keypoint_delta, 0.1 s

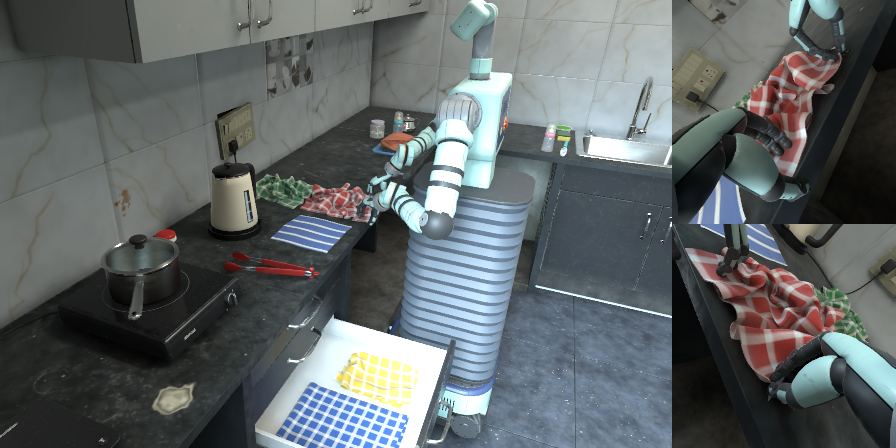R 176 764 1745, 0 100 0, -100 0 -5, 0, tips 13 36 103, 18 46 105, 4 45 104. L 128 771 1581, -16 97 20, 60 26 -75, 37, tips 12 -15 105, 18 -64 105, 3 -65 105. Base. Camera 1597, 1 45 89, 100 -2 0

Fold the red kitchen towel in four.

R500500500t503526485i499481491m500493497 L500502499498498504506502495t500496500i500503500m500503500 B500500500
